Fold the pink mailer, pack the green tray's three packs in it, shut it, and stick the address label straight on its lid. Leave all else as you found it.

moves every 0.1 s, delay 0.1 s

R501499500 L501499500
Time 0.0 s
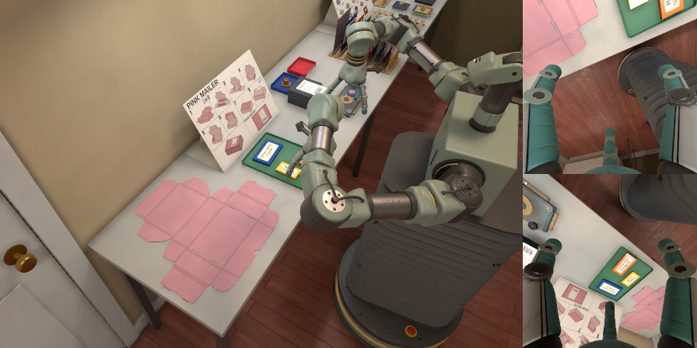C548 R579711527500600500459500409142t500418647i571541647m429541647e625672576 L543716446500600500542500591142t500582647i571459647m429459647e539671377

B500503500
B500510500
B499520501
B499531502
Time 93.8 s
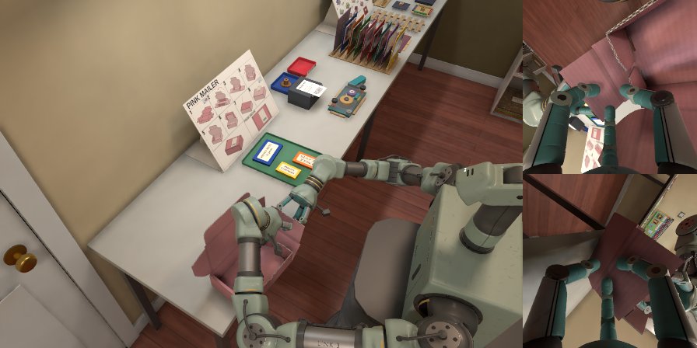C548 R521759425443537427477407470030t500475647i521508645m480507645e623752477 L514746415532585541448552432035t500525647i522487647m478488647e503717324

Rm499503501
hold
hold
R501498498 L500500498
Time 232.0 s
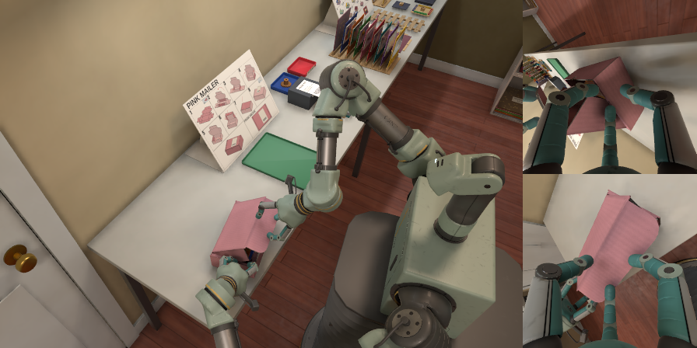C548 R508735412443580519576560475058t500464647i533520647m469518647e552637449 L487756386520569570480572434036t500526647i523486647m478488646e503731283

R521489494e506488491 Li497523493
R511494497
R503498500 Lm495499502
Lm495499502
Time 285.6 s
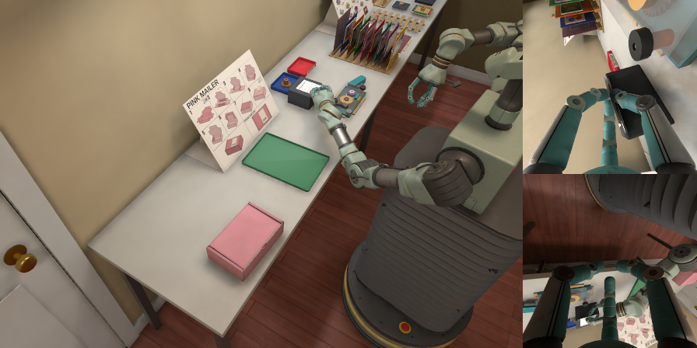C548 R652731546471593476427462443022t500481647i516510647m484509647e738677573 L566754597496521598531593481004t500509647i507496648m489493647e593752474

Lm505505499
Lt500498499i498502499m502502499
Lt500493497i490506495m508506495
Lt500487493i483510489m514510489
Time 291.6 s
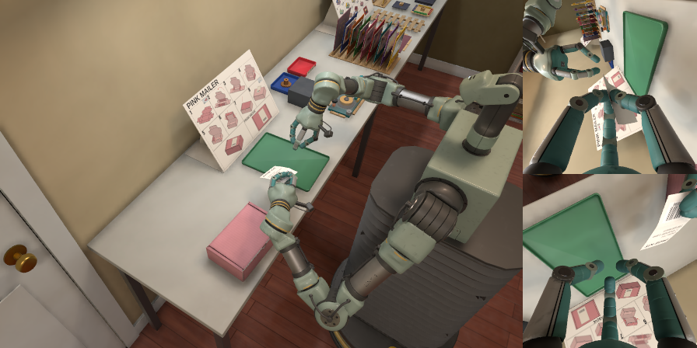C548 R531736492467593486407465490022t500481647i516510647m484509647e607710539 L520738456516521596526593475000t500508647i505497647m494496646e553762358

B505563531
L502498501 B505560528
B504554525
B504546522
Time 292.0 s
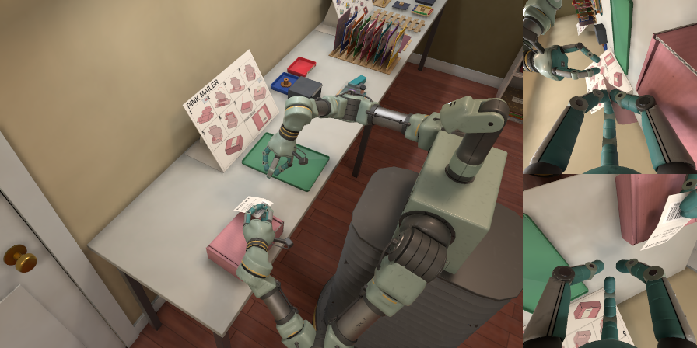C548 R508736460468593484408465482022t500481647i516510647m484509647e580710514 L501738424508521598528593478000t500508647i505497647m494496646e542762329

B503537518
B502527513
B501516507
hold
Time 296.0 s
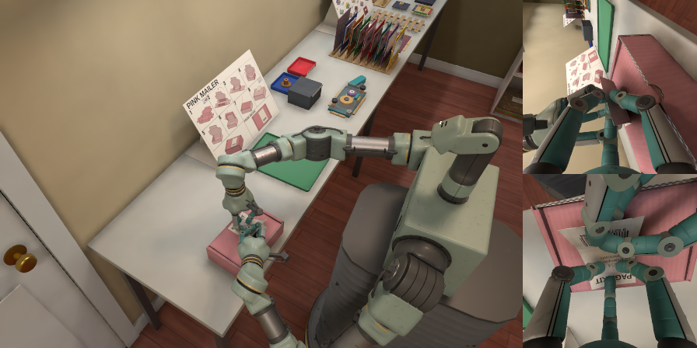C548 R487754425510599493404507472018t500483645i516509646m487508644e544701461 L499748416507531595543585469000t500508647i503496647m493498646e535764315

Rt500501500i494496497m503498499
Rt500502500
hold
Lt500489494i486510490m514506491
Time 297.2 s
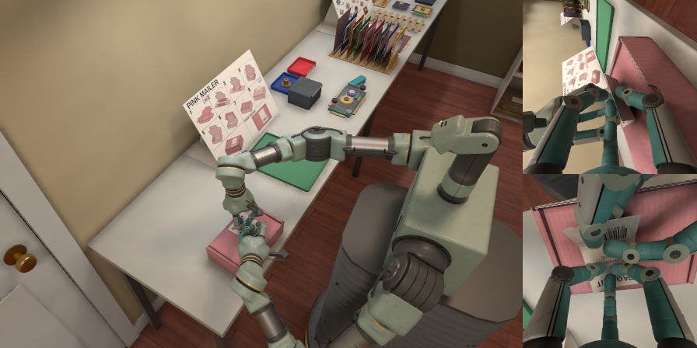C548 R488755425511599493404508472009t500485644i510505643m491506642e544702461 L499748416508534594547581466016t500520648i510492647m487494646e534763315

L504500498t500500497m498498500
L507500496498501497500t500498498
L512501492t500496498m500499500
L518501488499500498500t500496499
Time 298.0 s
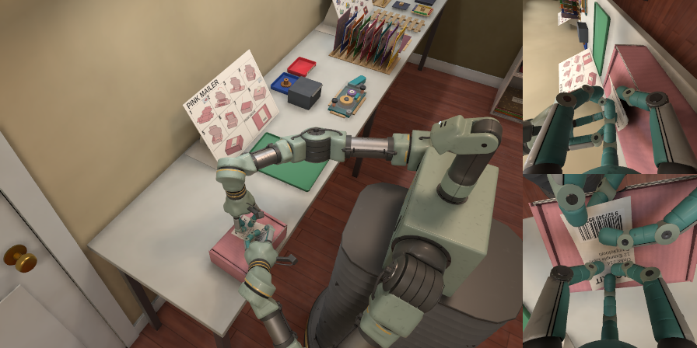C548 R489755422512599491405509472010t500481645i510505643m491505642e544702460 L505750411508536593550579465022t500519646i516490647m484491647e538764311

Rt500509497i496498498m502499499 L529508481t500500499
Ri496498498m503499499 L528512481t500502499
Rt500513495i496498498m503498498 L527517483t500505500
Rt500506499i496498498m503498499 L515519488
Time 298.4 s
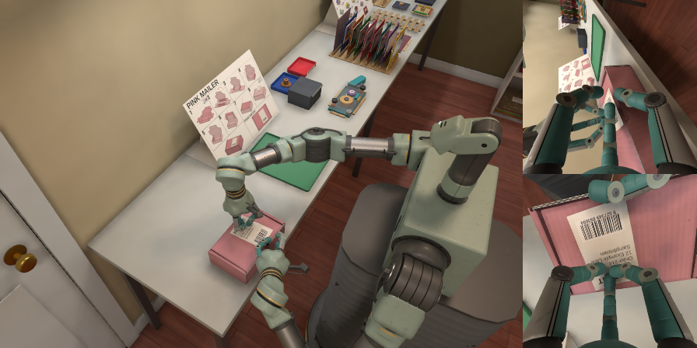C548 R488755424511599492404509473003t500486643i506503641m494504641e544702460 L514753406509536593551579464021t500517645i516490647m484491647e545766305

L506521497t500501501
Rt500502500i499500500m501500500 L500518501
Rt500500501i501501501m498502501 L498512502
Rt500498502i503503502m496503503 L499505502
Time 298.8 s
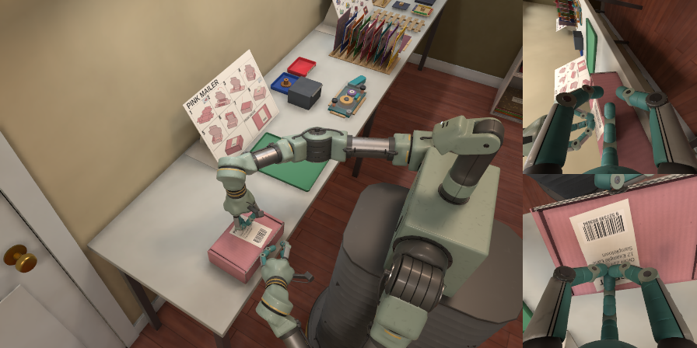C548 R488755425511599492404508472001t500488642i506503641m494503641e544702461 L516761404510537593551578464022t500519646i516490647m484491647e552767301

Rt500496503i505504503m494504504
Lm499499500
Rt500495503i505504503m494505504
Rm493505504
Ri505504504 Lm498499500
Ri504504503
Rt500497503i503503503m495504504
Rt500497502m495504503 Lm498499501
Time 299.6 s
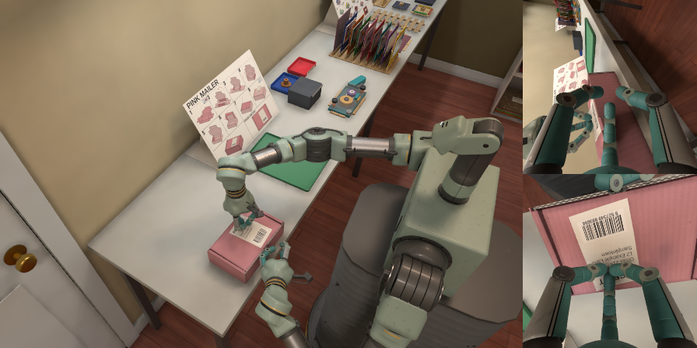C548 R488755424510599492404508472004t500487643i508503642m493503641e544702460 L516761404510537592551578464022t500519646i516490647m484491646e552767302

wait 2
R501506500500498501500t500496503i504504503m494504504 L499500502
R502504497501497501500t500497502i503503502m496503503 L498500503m498498501
R505502494502497502500t500498502i502503502 L497499503
R509501491503497504500i503503502
R515501489504498507500i503502502 Lm495497502
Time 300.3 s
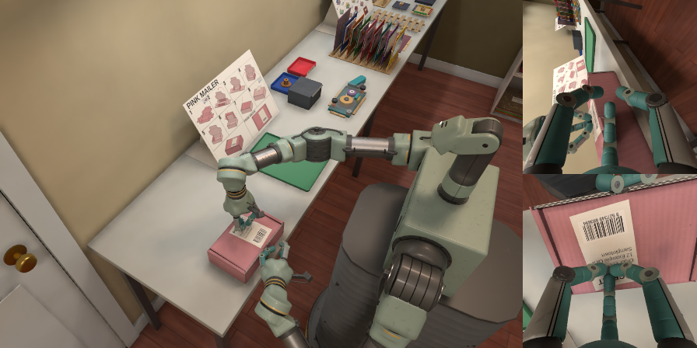C548 R488755424509599494405507470006t500486643i508504642m492504642e544702461 L515762405510537592551578464020t500519646i516490647m486492646e552767302

R518502488505499509500t500497502i503502502m497502503 Lm495496502
R520503489505500509500t500496502i503502502m497502502
R520503489504500507500t500496502i504502502m496502502 L500499502m494496502
R520503489503500505500 Lm494495502
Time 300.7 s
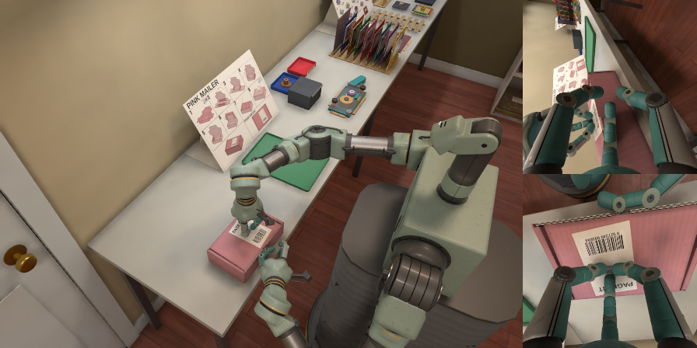C548 R493755420499600500405500468010t500486644i511507644m489506644e546704465 L515761405510537593551578464021t500519646i516490647m485492646e552767302

R519503489502500503500t500496502m497502502e502511501
R518504489502500502500i504501502e502516497
R517504491501501502500e502517497 Lm494494502
R513504493e502515497
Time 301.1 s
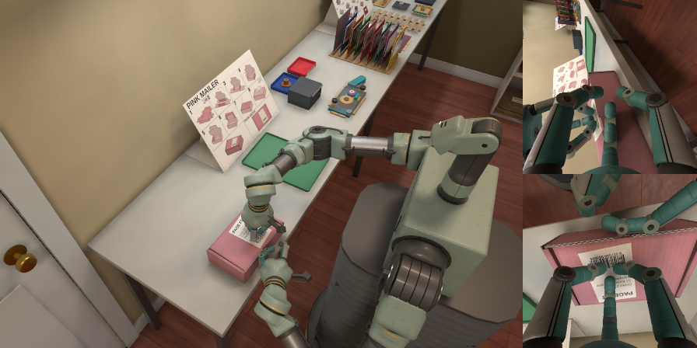C548 R498755416494600504405495468014t500486644i512508645m486509645e547707467 L515761405510537593551578464021t500519646i516490647m485492646e552767302

R509504496 Lm493494502
R505503498500500500500t500496502 Lm493494502
hold
Lm493493502
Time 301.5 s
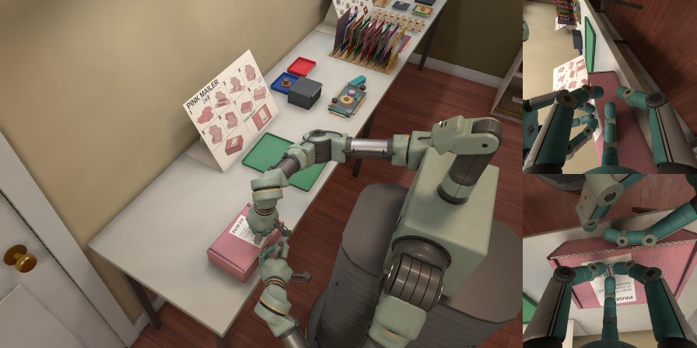C548 R501755414492600505405494469015t500486644i512508645m485509646e547710466 L515761405510537592551578464021t500519646i516490647m484492646e552767302

hold
hold
R497495507498501497500m499500500
R490488513497501495500i504501501
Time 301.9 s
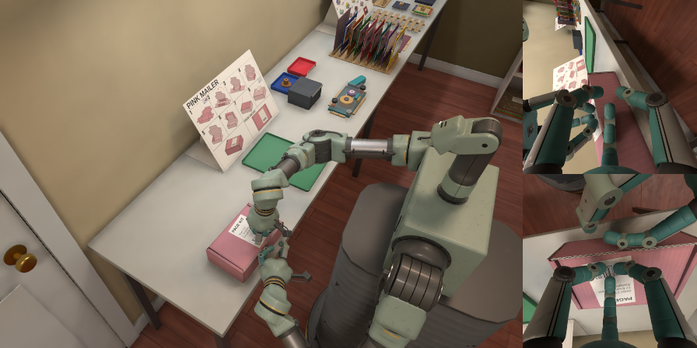C548 R501755414492600505405494468015t500486644i512508645m485509646e547710466 L515762405510537592551578464023t500519646i516490647m483490647e552767302

R482484522495502493500
R478485526494501492500t500498501i502501501m499501501 Lm499499501
R478492528494500492500 Lm501501500
R485498519496500495500 Lm502502500
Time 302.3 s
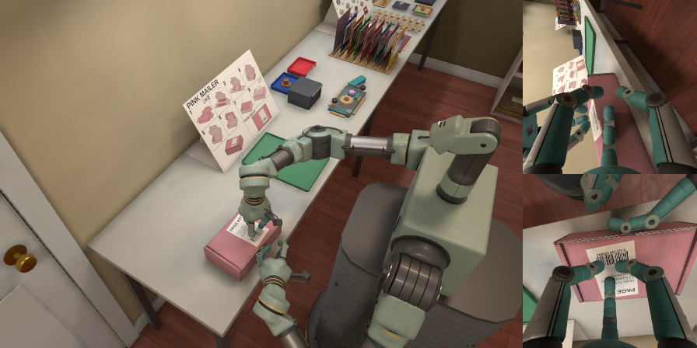C548 R496751420501600500405501470020t500482646i516509646m484509646e547706467 L514762405510537592551578464027t500519646i516490647m478486648e552767302

R494500509498500498500 Lm504504499
R500499501 Lm504504499
Lm503503499
hold
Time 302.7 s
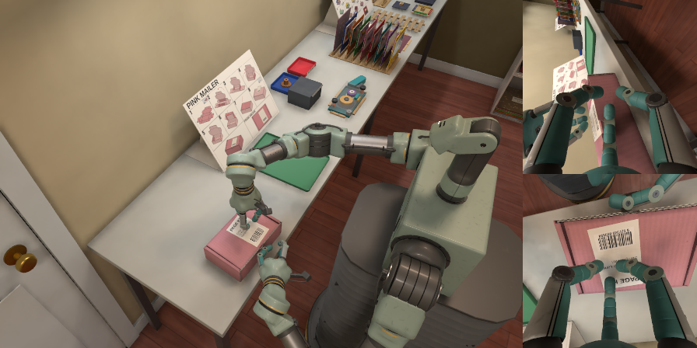C548 R492751425506600496405504470022t500481647i516509647m483510647e546704467 L515762405510537592551578463024t500519646i516490647m481489648e552767302

R500499502500500500500
R497500505499500498500 L501499500
R494502508498500497500 L501499499
R493506509498500497500
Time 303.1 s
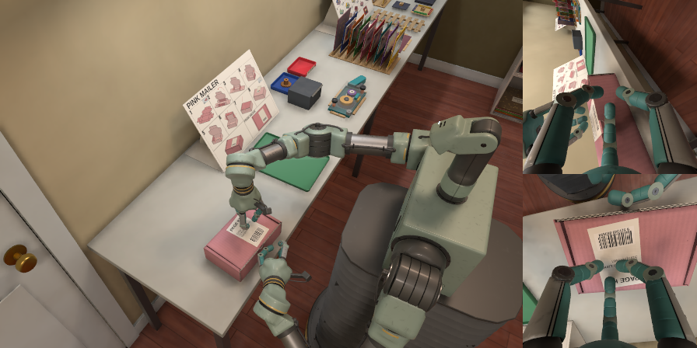C548 R491751426506600496405505470022t500481647i516509647m483510647e546703466 L515762405510537592551578463023t500519646i516490647m483490647e552767302

R494510508498500498500
R497511505
R500510503
R502508501
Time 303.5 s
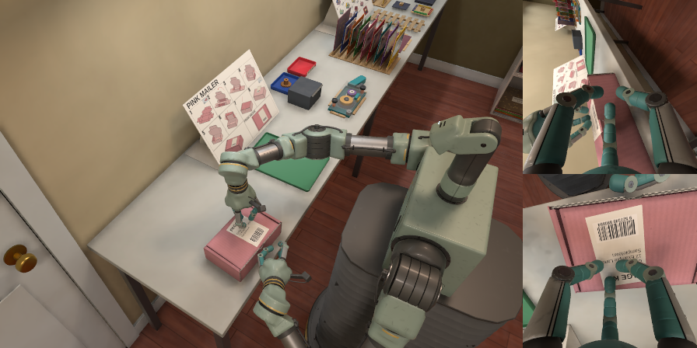C548 R489753428509599493405507470021t500481647i516509647m486509645e545704464 L515762405510537592551578463023t500519646i516490647m483490647e552767302

R503507500500500499500m496502503
hold
R503507500i500501500m495502504
Rm494503504
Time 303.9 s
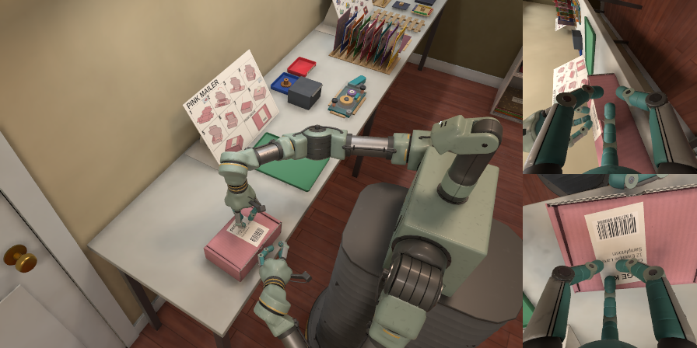C548 R488754428509599493405506470020t500481647i517509647m487508644e545704464 L515762405510537592551578463023t500519646i516490647m483490647e552767302

R503507500m493503504
Ri499501500m492504505
Rm491504505
Rt500498500i501503500m489506505 Lt500502500i502500499m499499499
R503498500t500490500i509508500m479511505 L503488497498503504500t500506500i505497499m495497499
R503485500t500482500i519513500m469517504 L504472491495506508500i505497500
R506474502499499501500i516509500m466518503 L500460487493510512500
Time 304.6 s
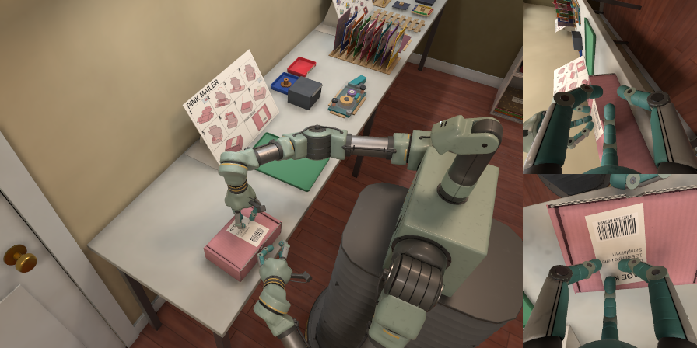C548 R489754428509599493405507470025t500478647i519512646m486509644e545704464 L515761405510537592550578463026t500521646i518490646m482490646e551767302

R511468504498497504500i509504500m476513499 L492458486492511513500
R520468507497495508500i502500500m500500498 L480461486493511514500
R529472510497492511500m510495499 L469466484493511513500
R535475512496491513500m511494500 L461470482493510512500
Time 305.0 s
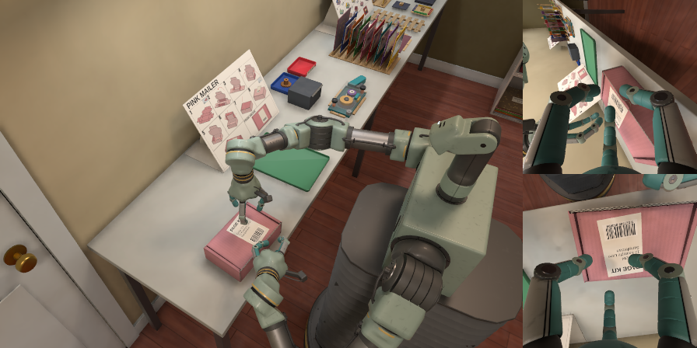C548 R493743430503600491406500465067t500463647i533520646m457524647e547700471 L511746399515549586529581449034t500525646i521487647m478487646e535755297

R537477513495489515500m507496500 L456473481493510512500
R538478513494489515500 L455475479494510512500
R539478513495489515500 L454476477494510512500
R539478513495489515500 L455478475494510512500
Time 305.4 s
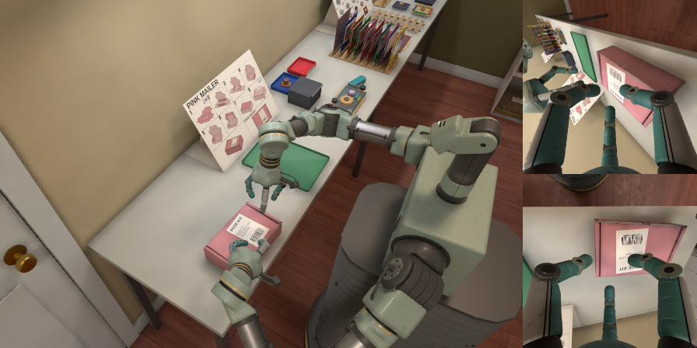C548 R505735434486598485413481454060t500462647i533519646m466519647e556703489 L494737391518558579510579440034t500525646i521487647m478487646e521739295

R538478513495489515500 L455479473493509512500
R534481513495490514500 L456480472493509512500
R529484511496491512500 L457480472493509512500
R520489507497494508500 L468485479495507509500
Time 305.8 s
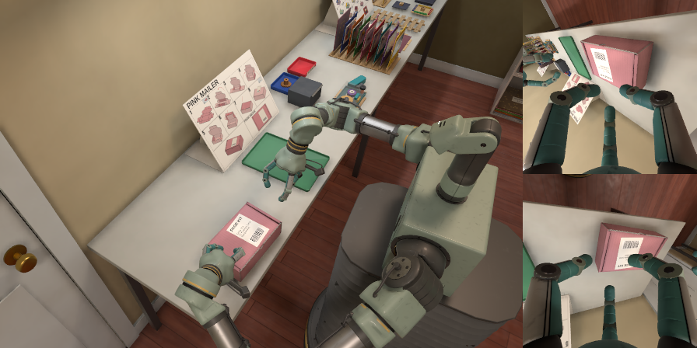C548 R518728439470593476425462445060t500462647i533519646m467519647e567708502 L477730381518567572491574433034t500525646i521487647m478487646e513724295

L483491489
L496497497499501502500
hold
hold
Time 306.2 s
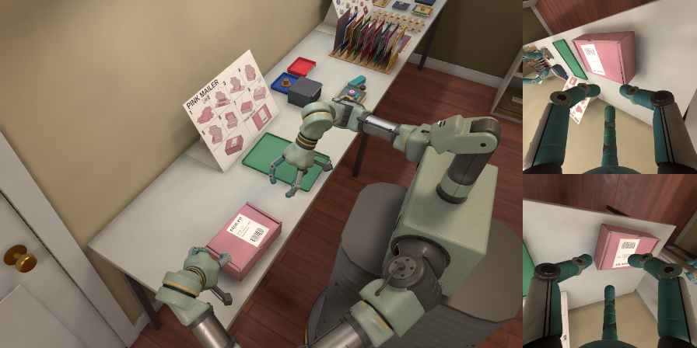C548 R521726440467590473430457443060t500462647i533519646m467519647e572710506 L471727377518570569483571432034t500525646i521487647m478487646e509716296

R502499501
hold
hold
L503498501
hold
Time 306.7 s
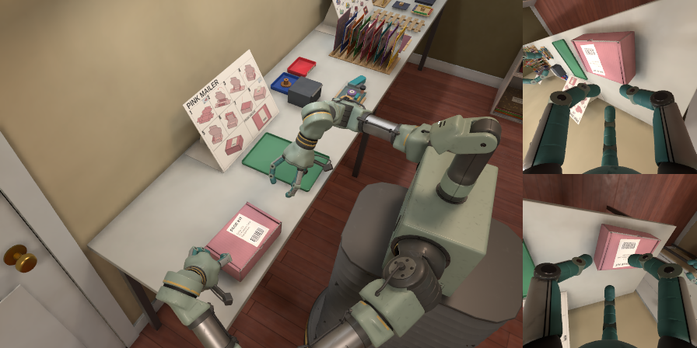C548 R521726440467590473430457443060t500462647i533519646m467519647e572710506 L471727377517571569483571432034t500525646i521487647m478487646e509716296

hold
hold
hold
hold
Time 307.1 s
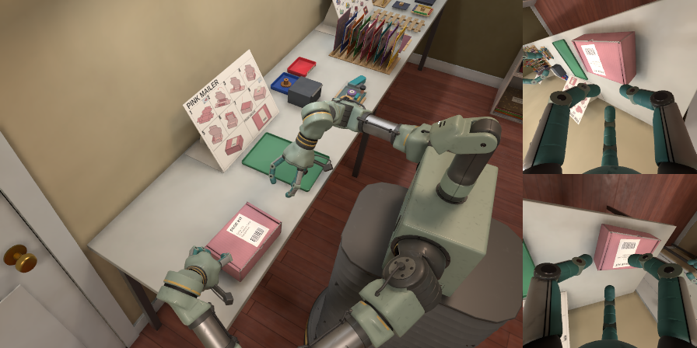C548 R521726440467591473430457443060t500462647i533519646m467519647e572710506 L471727377517571569483571432034t500525646i521487647m478487646e509716296

hold
hold
hold
hold
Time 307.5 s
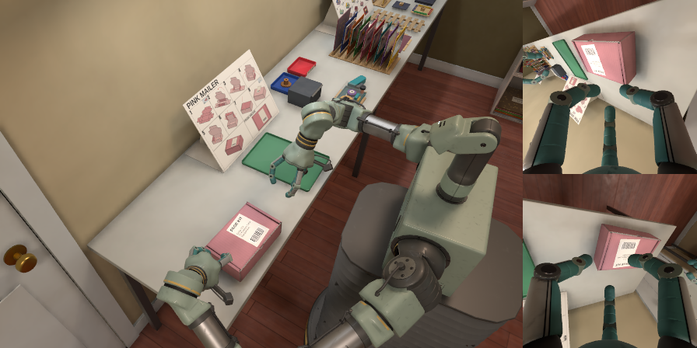C548 R521726440467591473430457443060t500462647i533519646m467519647e572710506 L471727377517571569483571432034t500525646i521487647m478487646e509716296

done
